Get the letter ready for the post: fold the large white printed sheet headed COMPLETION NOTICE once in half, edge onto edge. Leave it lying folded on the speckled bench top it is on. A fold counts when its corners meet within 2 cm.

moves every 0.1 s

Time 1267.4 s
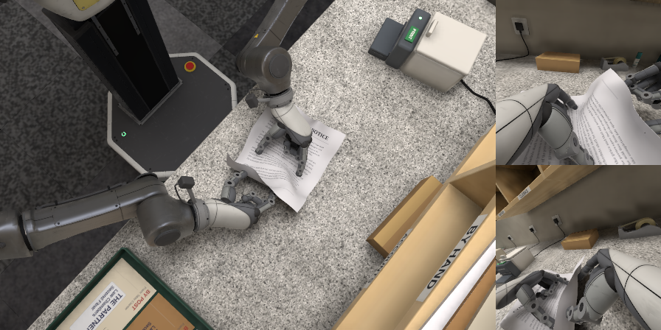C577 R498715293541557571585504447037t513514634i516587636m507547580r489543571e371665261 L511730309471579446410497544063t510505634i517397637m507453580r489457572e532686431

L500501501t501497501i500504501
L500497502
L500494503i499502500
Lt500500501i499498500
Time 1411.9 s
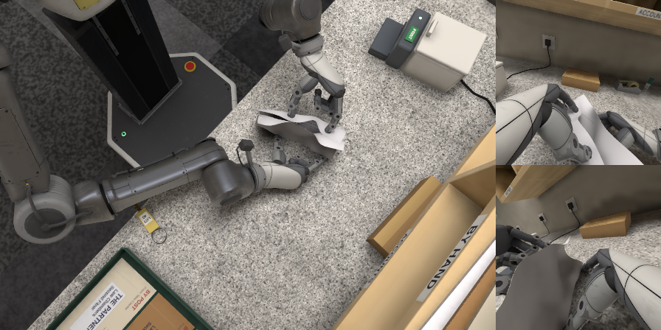C577 R524729317534558574589504455074t509490633i516612634m507547580r489544572e398685276 L527709328472572436407497537047t512493634i516406635m507453580r489456571e539674455

R492498485
R490498480
R488498477 L498499500
R487496474499500500500
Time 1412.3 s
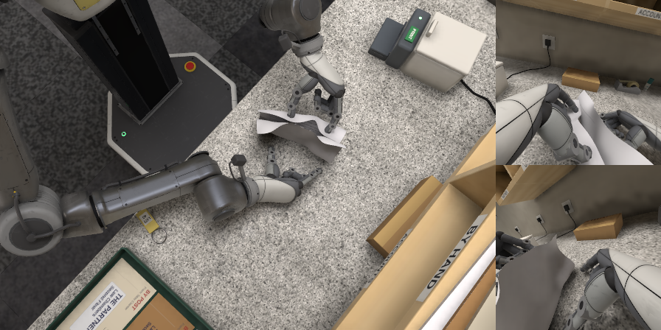C577 R520729308535558574589504455074t509490633i516612634m507547580r489544572e395680270 L527709328472572436407497537047t512493634i516406635m507453580r489456571e539674455

R486495472498500501500
R485493469497500502500
R484492467496500502500
R484490467496500502500
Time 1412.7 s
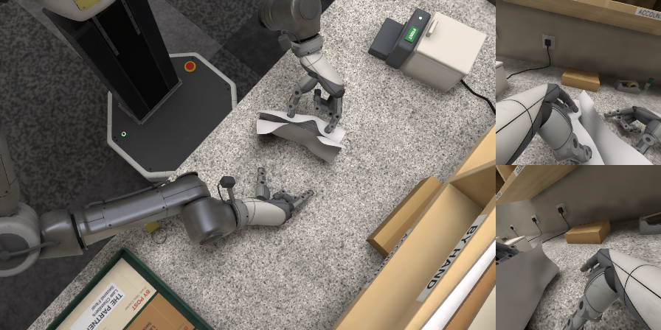C577 R514726295533562571589504454074t509490633i516612634m507547580r489544572e391670262 L527709328472572436407497537047t512493634i516406635m507453580r489456571e539674454

R483489469495500502500 L499499500
R484486472494500503500 L497500496
R485484475494500503500 L495501493e502502488
R486481477494500503500e495466483 L495501491
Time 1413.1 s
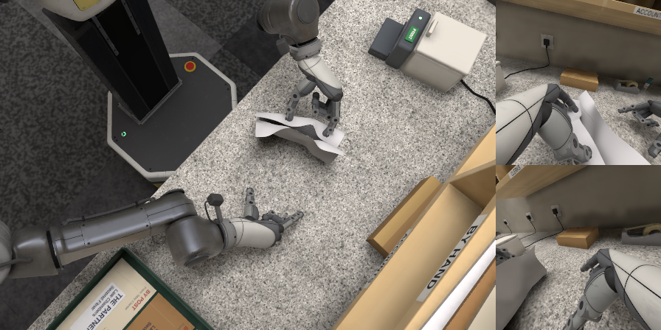C577 R507721282531569565589504454074t509490633i516612634m507547580r489544572e386658254 L525709325472572436407497537047t512493634i516406635m507453580r489456571e539675452

R488481481495499503500e496467485 L495501490
R492488489497499502500e498481492 L494502490501500499500
R497496498e501494497 L494502490
Re503498499 L494501490502500499500
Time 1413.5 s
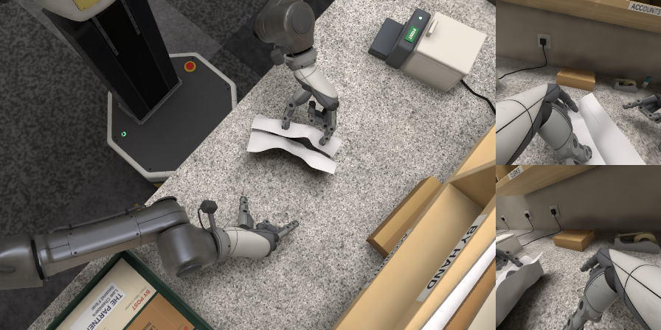C577 R505717278529572563589504454074t509490633i516612634m507547580r489544572e384650251 L523710321473573437407497537047t512493634i516406635m507453580r489456571e539677447

R500499501 L494502490
L494502490502500499500
L494503489502500499500
L495503490502500499500
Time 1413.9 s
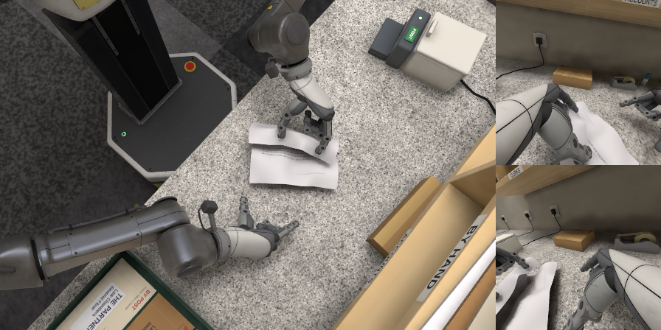C577 R505717278529572563589504454074t509490633i516612634m507547580r489544572e384650251 L521712316474575439407497537047t512493634i516406635m507453580r489456571e539678440

L495503490
L495504490502500499500
L495504491
hold
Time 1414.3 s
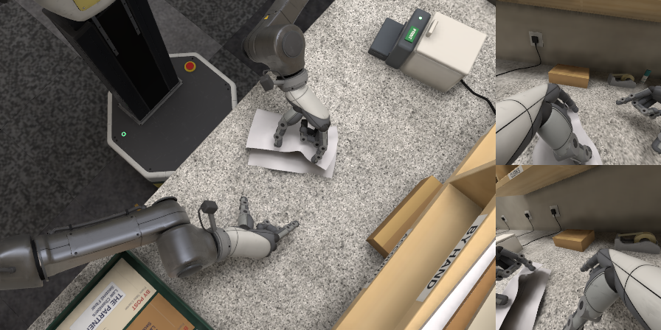C577 R505717278529572563589504454074t509490633i516612634m507547580r489544572e384650251 L519713312474576441407497537047t512493634i516406635m507453580r489456571e537680434

L498500500
hold
hold
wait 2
R500499502 L501500502
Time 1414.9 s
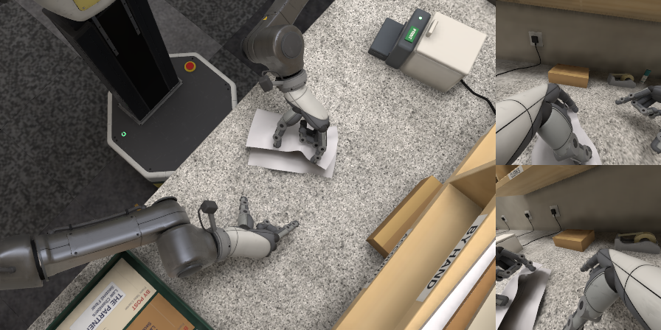C577 R505717278529572563589504454074t509490633i516612634m507547580r489544572e384650251 L519713312474576441407497537047t512493634i516406635m507453580r489456571e537680434

hold
hold
hold
L501497503
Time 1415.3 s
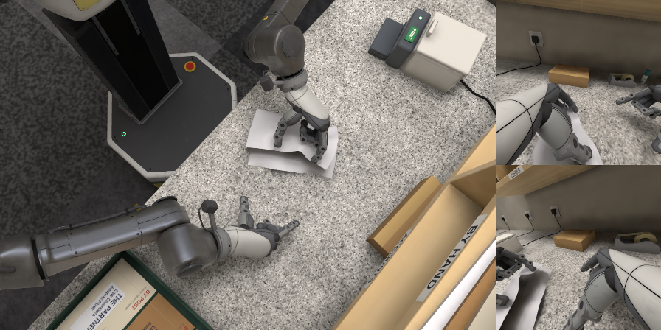C577 R505717278529572563589504454074t509490633i516612634m507547580r489544572e384650251 L519714312474576441407497537047t512493634i516406635m507453580r489456571e537680434

L502495505
L502494505
L501494505e505495501
L501494505e505495501
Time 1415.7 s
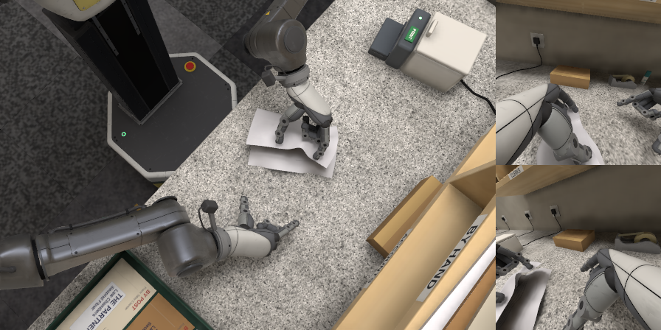C577 R505717278529572563589504454074t509490633i516612634m507547580r489544572e384650251 L520711314474576441407497537047t512493634i516406635m507453580r489456571e538679436

L502495506e504496502
L502495505e503496502
L501495505
L500496504
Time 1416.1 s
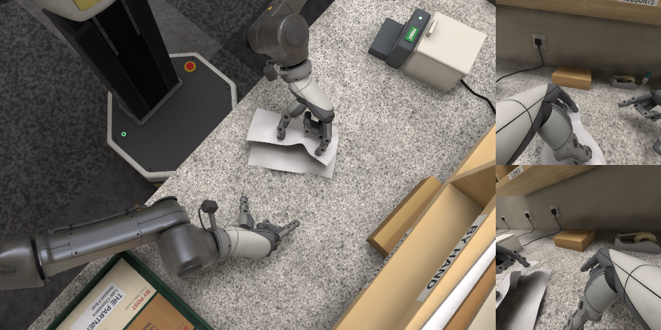C577 R505717278529572563589504454074t509490633i516612634m507547580r489544572e384650251 L521710315474576441407497537047t512493634i516406635m507453580r489456571e540678437

L500498502
hold
hold
hold
hold
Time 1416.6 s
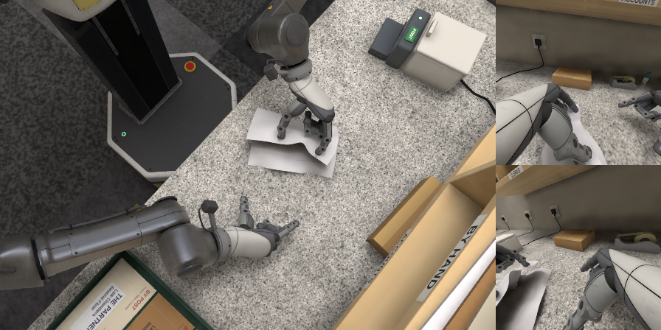C577 R505717278529572563589504454074t509490633i516612634m507547580r489544572e384650251 L521710315474576441407497537047t512493634i516406635m507453580r489456571e540677438

L497502501501492499500i500499500
L494506500502485499500t500502500i500498500
L491508498503483499500t499505500i500495500e479522477
L492508497503484499500t499508500i500492500e481518477
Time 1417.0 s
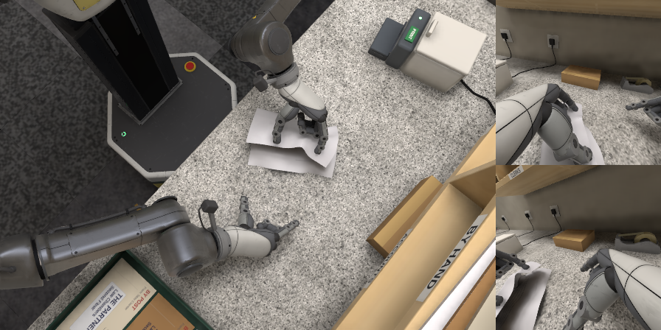C577 R505717278529572563589504454074t509490633i516612634m507547580r489544572e384650251 L520712315487578439402497518052t511496634i516402635m507453580r489456571e534684432

L494508497502490499500t498510500i500490500
L496510497502496500500t498509500i500491500
L497511497
L497511497502500500500
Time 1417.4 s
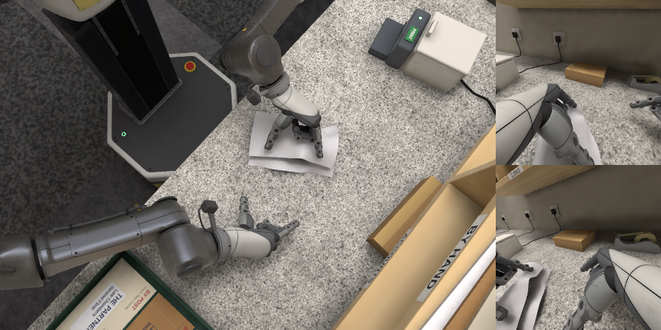C577 R505717278529572563589504454074t509490633i516612634m507547580r489544572e384650251 L518717313491580441401497512068t509507634i516391635m507453580r489456571e529688427

L497510497
L498510498502500499500
L499511498
L499511498501500500500e500500495
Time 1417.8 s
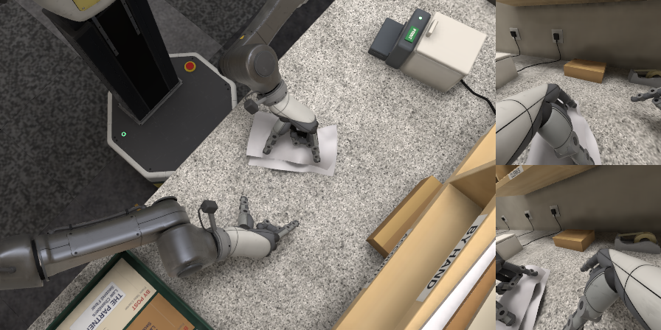C577 R505717278529572563589504454074t509490633i516612634m507547580r489544572e384650251 L518722311491582443401498512068t509507634i516391635m507453580r489456571e527689425

L499510499501500500500
L500509500502500500500
L500509500
L500509500501500500500t500497501i500502501m500500499r500500499
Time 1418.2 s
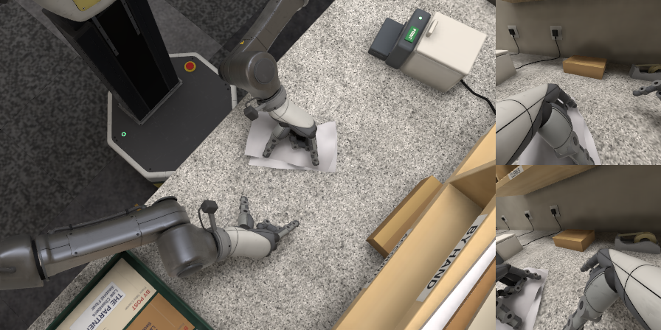C577 R505717278529572563589504454074t509490633i516612634m507547580r489544572e384650251 L518726311491583445401497512068t509507634i516391635m507453580r489456571e527689424

L499508501t500496501m500500497r500500498
L499507501i500502501r500500497
L500507502m500500497r500500497
L500506502t500499500m500500498
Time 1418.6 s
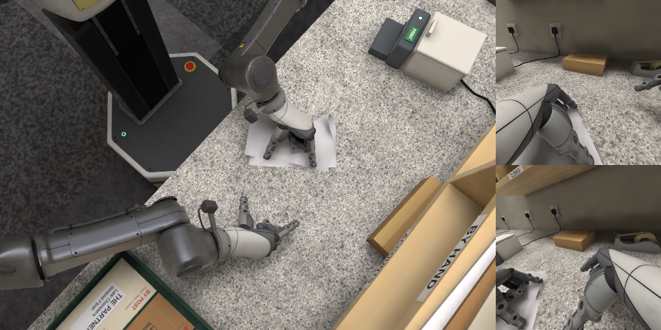C577 R505717278529572563589504454074t509490633i516612634m507547580r489544572e384650251 L517729311491583445401497512064t510503635i517394636m507453577r489456568e526690424

L500505501t500501500i500499500m500500499r500499500
Lt499504499i500496499m500500502r500500502
Lt499506498i500494498m500500504r500500504
hold
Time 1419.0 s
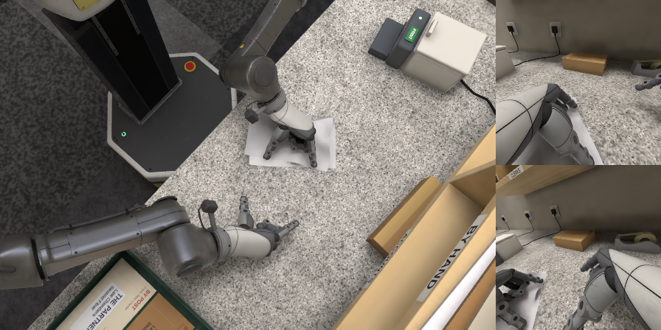C577 R505717278529572563589504454074t509490633i516612634m507547580r489544572e385650251 L518730311491583445401497512066t509505634i517392636m507453579r489456571e525691425

R500499501 Lt499506498i499495498m500500502
L499502501t499506498
Lt499506499i499493498
Lt499506499
Li499493498
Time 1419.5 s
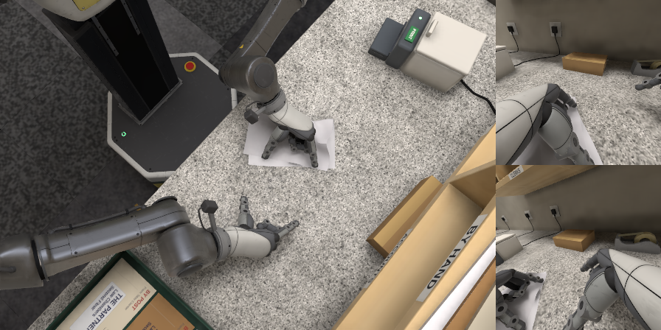C577 R505717278529572563589504454074t509490633i516612634m507547580r489544572e385650251 L518730311491583445401497512070t509508633i516390635m507453580r489456571e525691424

Lt500505498
Li500498499
Lt500503499i500499500
Lt500501500i500499500
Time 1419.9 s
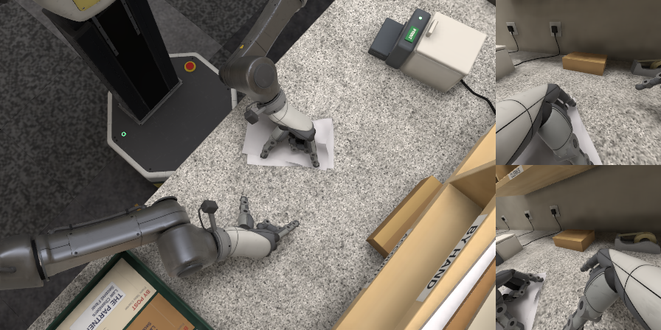C577 R505717278529572563589504454074t509490633i516612634m507547580r489544572e384650251 L518730311491583445401497512076t509512632i516387634m507453580r489456571e525691424

Lt500499500i500499500
Lt500497501i500502501
Lt501496501i500503501
Lt501495501
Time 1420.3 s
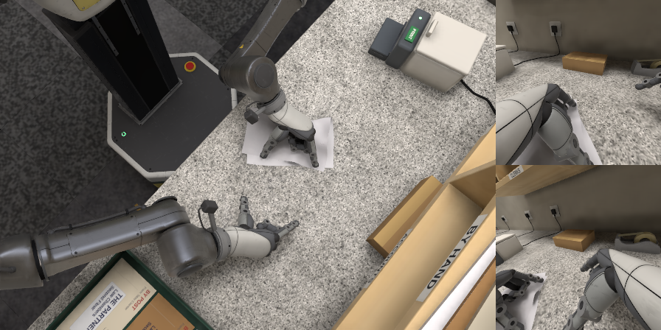C577 R505717278529572563589504454074t509490633i516612634m507547580r489544572e384650251 L517730311491583445401497512074t509511632i517388634m507453580r489456571e525691425

Lt501494501
hold
hold
hold
R506502505501496499500t501504501i500498501 L501500501
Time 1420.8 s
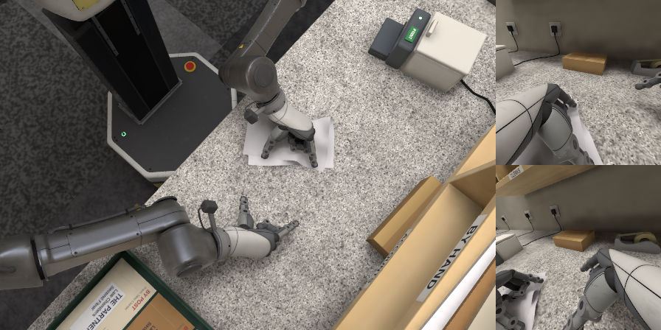C577 R505717278529572563589504454074t509490633i516612634m507547580r489544572e385650251 L517730311491583445401497512071t509508633i517389635m507453580r489456571e525691425

R511505507503493499500 L501498501
R514506509504491499500t500508502i500494502m500500499r500500498 L501496501e504497497
R513505507503492499500t500501500i500498501m500499500r500499500 L501495501t500498501
R512505507503492499500 L500494501t500501501
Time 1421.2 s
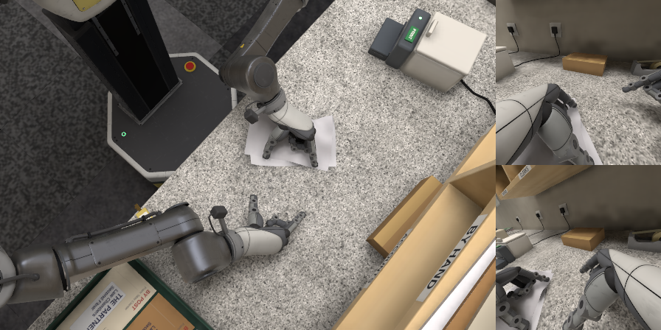C577 R510720281523568570594504465065t510496635i516608636m507547580r489544571e400638247 L518729311491583445401497512068t509506633i516390635m507453580r489456571e526690424

R511504504502492499500t500497499r500500501 L499493502t500503500
R511503502502492499500e560467507 L499492502
R509505504502492500500e550481511 L500492502
R505503504 L500491502t500501500
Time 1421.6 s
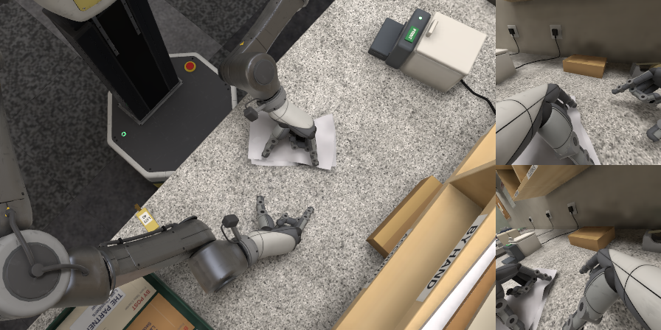C577 R514721282516565575597503476067t509494634i516607636m507547580r489543572e423624248 L518726311491583445401497512070t509508633i516390635m507453580r489456571e527690424

R501501503500498501500 L500491502
L499491502
L499491503
R499500501500500500500 L500491503
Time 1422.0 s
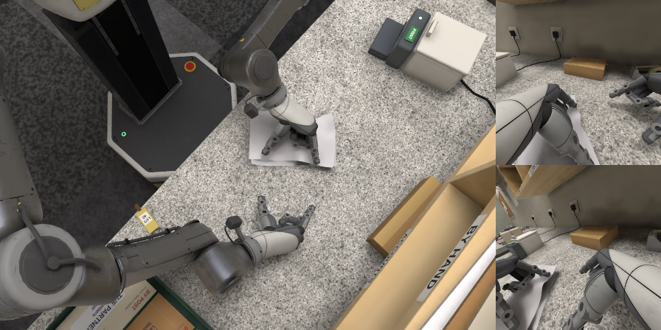C577 R515722283514565575597504478067t509494634i516607636m507547580r489543572e425623249 L518723311491583445401497512071t509509633i516390635m507453580r489456571e527689424

L500492503
L500492503
L500492503
L500492504e505496499
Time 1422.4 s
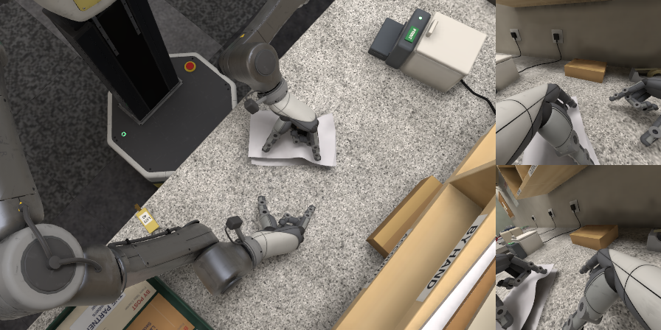C577 R515722283514565575597504478067t509494634i516607636m507547580r489543572e426624249 L518720312491583445401497512071t509509633i516390635m507453580r489456571e528689425

L500493504
L500495503
hold
hold
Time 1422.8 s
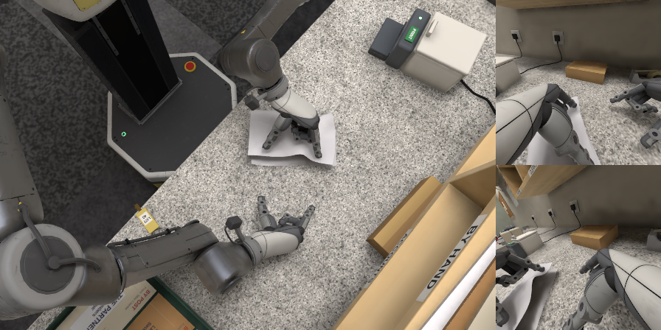C577 R515722283514565575597504478067t509494634i516607636m507547580r489543572e426624249 L518718313491583445401497512071t509509633i516390635m507453580r489456571e529688425

hold
L500496502
L500494503
L500493504
L500493504
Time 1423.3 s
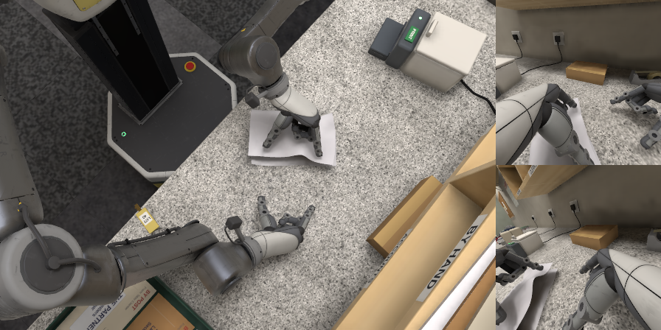C577 R515722283514565575597504478067t509494634i516607636m507547580r489543572e426624249 L518716314491583445401497512071t509509633i516390635m507453580r489456571e530687425

L500492504
L500493504
L501493505
L501493505
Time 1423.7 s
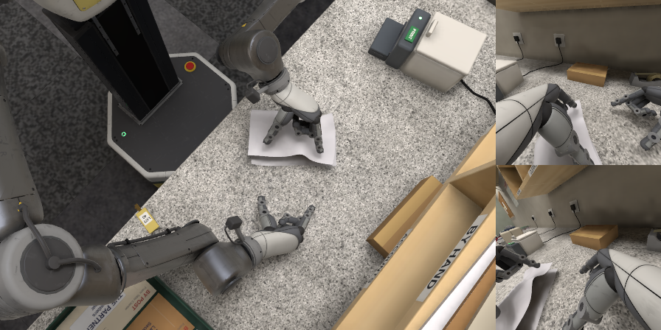C577 R515722283514565575597504478067t509494634i516607636m507547580r489543572e426624249 L518714315491583445401497512071t509509633i516390635m507453580r489456571e530687426

L500493505
L500494505
L500494505e505496501
L500494505
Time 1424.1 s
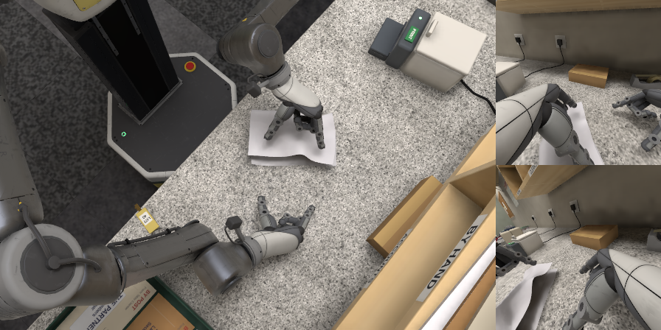C577 R515722283514565575597504478067t509494634i516607636m507547580r489543572e426624249 L519711317491583445401497512071t509509633i516390635m507453580r489456571e531686427

L500493505
L501494505
L500496504
hold
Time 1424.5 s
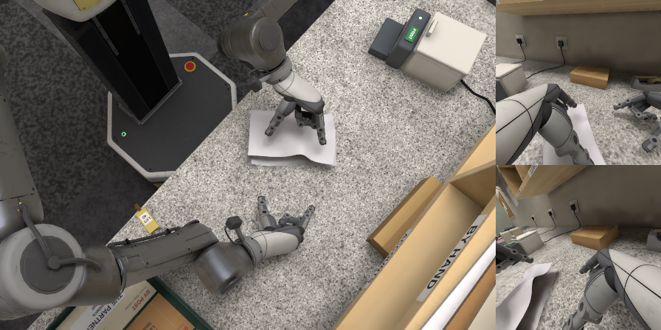C577 R515722283514565575597504478067t509494634i516607636m507547580r489543572e426624249 L519709319491583445401497512071t509509633i516390635m507453580r489456571e532685428

hold
hold
L502498514499500500500
L504497526
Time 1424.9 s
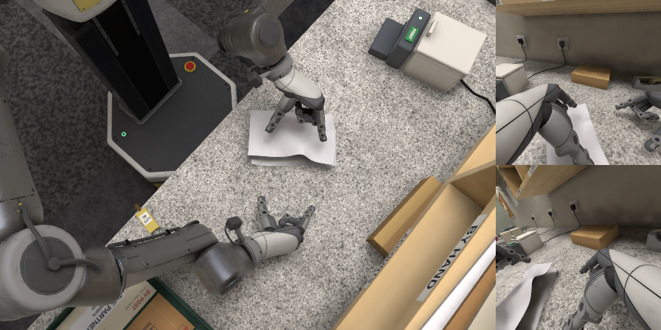C577 R515722282514564575597504478067t509494634i516607636m507547580r489543572e426624249 L520709322491583444401497512071t509509633i516390635m507453580r489456571e532685430

L504497532498500500500e505494533
L504498532498500500500e505492534
L506500531498500500500e503491535
L507500530498500500500e502490536
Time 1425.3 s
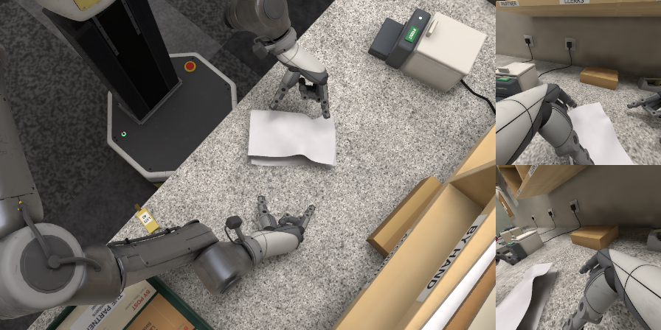C577 R515722283514565575597504478067t509494634i516607636m507547580r489543572e426624249 L522708335491581442401498512071t509509633i516390635m507453580r489456571e533683445

L507502529497500501500e500489538
L507504529496500501500e498488540
L508507529496500501500e496487541
L508510529495500501500e495486540
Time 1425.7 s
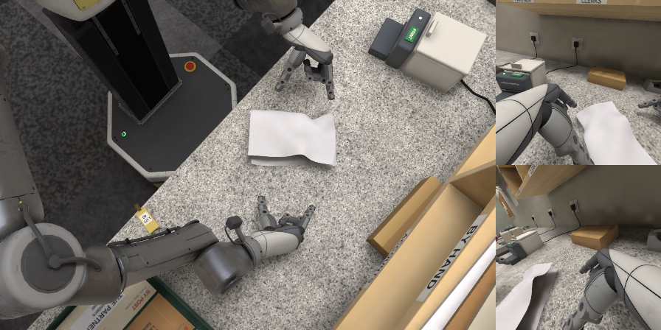C577 R515722283514565575597504478067t509494634i516607636m507547580r489543572e426624249 L525710347490578438401497512071t509509633i516390635m507453580r489456571e532678462

L509512529495500501500
L508513526496500501500
L505508517497500500500
hold
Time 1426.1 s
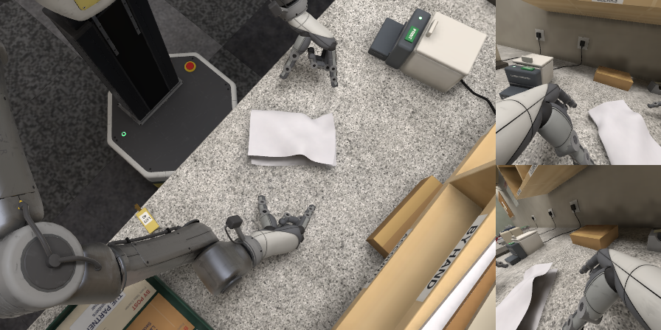C577 R515722283514565575597504478067t509494634i516607636m507547580r489543572e426624249 L528714355489574434401497512071t509509633i516390635m507453580r489456571e529673476

hold
hold
hold
hold
L498499500
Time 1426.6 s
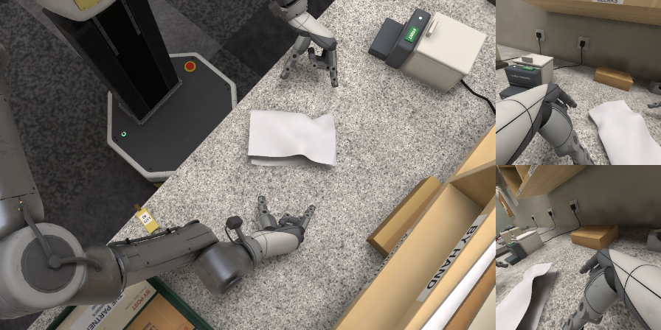C577 R515722283514565575597504478067t509494634i516607636m507547580r489543572e426624249 L528714355490574434401497512071t509509633i516390635m507453580r489456571e529673477

hold
hold
L499499500
R499499501
L498497499501500501500t500497500i500501500
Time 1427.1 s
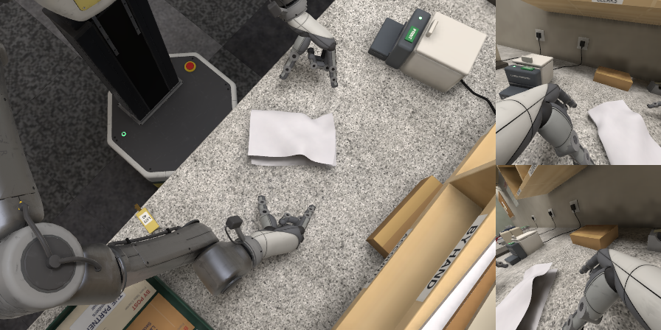C577 R515722283514565575597504478067t509494634i516607636m507547580r489543572e426624249 L528714355489574434401497512071t509509633i516391635m507453580r489456571e529673476

L493490490504500505500t500495501i500503501m500500499r500500499
L487482480508501508500t500496501m500500497r500500497e521502464
L484480474510501510500t500499500i500496499m500500501r500501500e525501452
L484482472511501511500t500497500i500499500m500500499r500500499
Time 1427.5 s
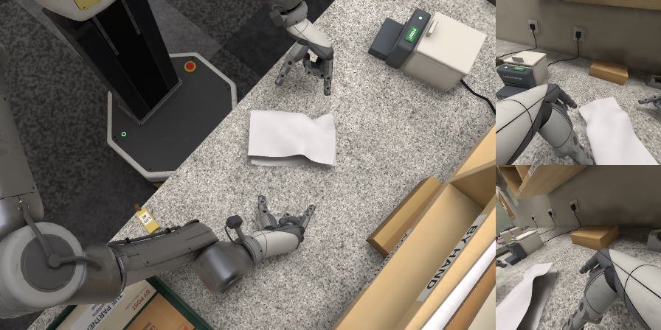C577 R515722283514565575597504478067t509494634i516607636m507547580r489543572e426624249 L523708347480579442402483512066t510504634i516392636m507453579r489457570e535674464

L485486472511502511500t500498500i500501500m500500498r500500499
L485489472510502510500t500503500i500499500m500500501r500500501
L485493471507501507500e510502450
L485497468504501503500e504504453
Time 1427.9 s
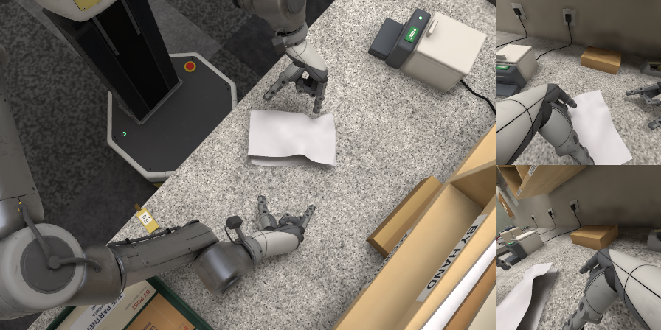C577 R515722283514565575597504478067t509494634i516607636m507547580r489543572e425624249 L517705336469582452405470511068t509506634i516391635m507453580r489457571e541675443

L487499465e499506454
L488500463e495507456
L490501466e494506461
L492501472e495503469
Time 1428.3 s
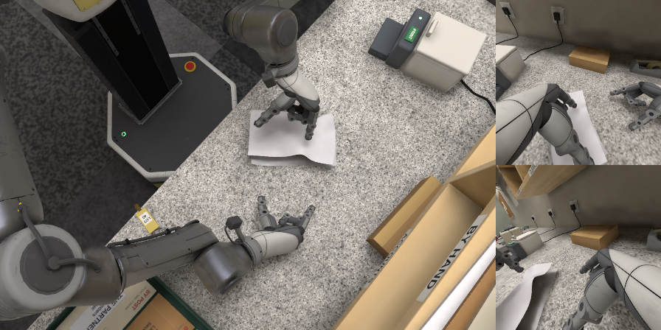C577 R515722283514565575597504478067t509494634i516607636m507547580r489543572e425624249 L512705321468583454405470511069t509507634i516391635m507453580r489457571e540678425

L495503482
L497507491
L498512496
L499517498
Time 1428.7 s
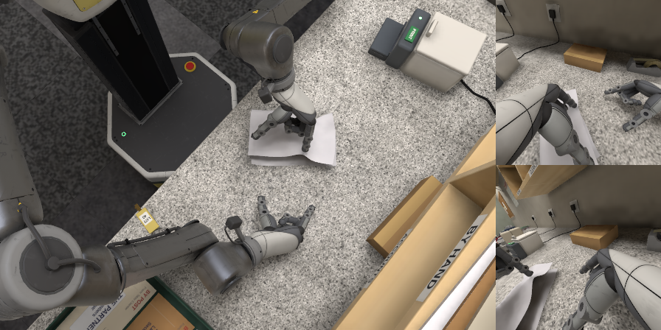C577 R515722283514565575597504478067t509494634i516607636m507547580r489543572e425624249 L511710315468583454405470511068t509507634i516391635m507453580r489457571e538679420

L499519498
L499519498
L499517499e497503501
L499514499
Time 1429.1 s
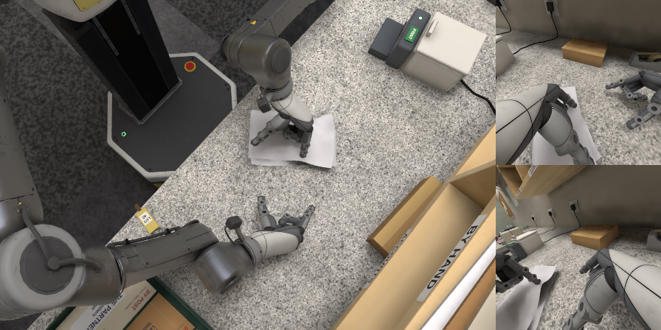C577 R515722283514565575597504478067t509494634i516607636m507547580r489543572e425624249 L511717314468583453405470511068t509507634i516391635m507453580r489457571e535682421

L500513499
L499512499
L499511500
L499510500
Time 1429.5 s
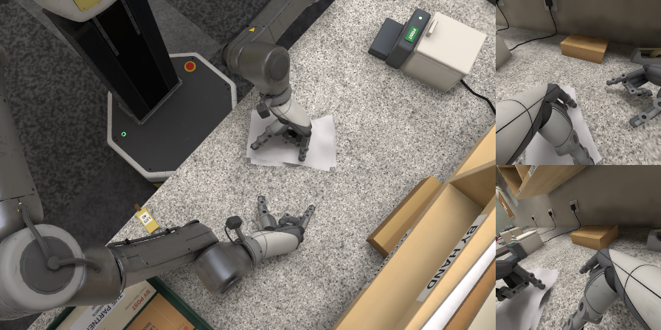C577 R515722283514565575597504478067t509494634i516607636m507547580r489543572e425624249 L511723313468583453405470511068t509507634i516391635m507453580r489457571e534684422

L500509500
L500508500
L499507501
L499506501
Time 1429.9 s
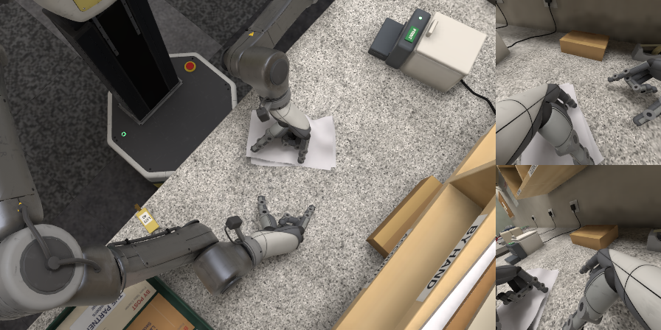C577 R515722283514565575597504478067t509494634i516607636m507547580r489543572e425624249 L511726313468583453405470511068t509507634i517391635m507453580r489457571e532685422

hold
hold
Li499500500
hold
L499501501e503497499
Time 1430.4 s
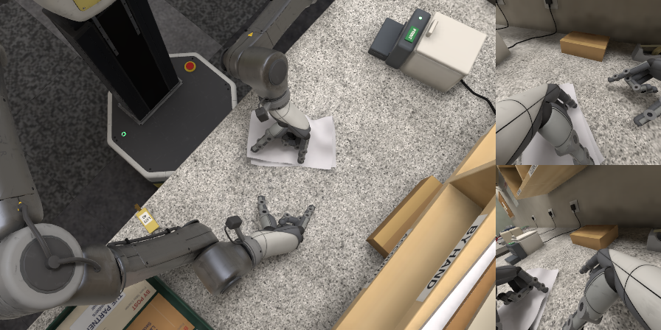C577 R515722283514565575597504478067t509494634i516607636m507547580r489543572e426624249 L511726313469583453405471511068t509507634i517392636m507453580r489457571e532685422

L499496501
L500490502
L500488504
L500491507
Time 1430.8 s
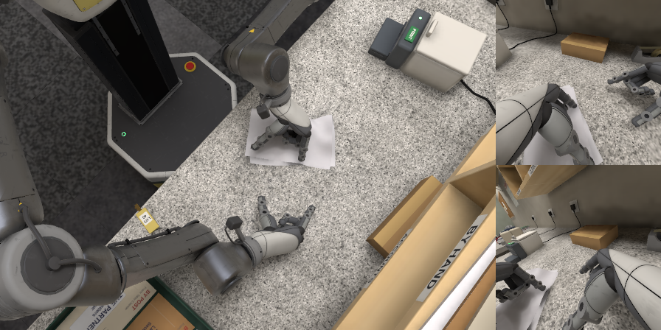C577 R515722283514564575597504478067t509494634i516607636m507547580r489543572e426624249 L511723314468583453405470511068t509507634i516391635m507453580r489457571e533684422

L500494513
L499497517
L499501514
L499506508
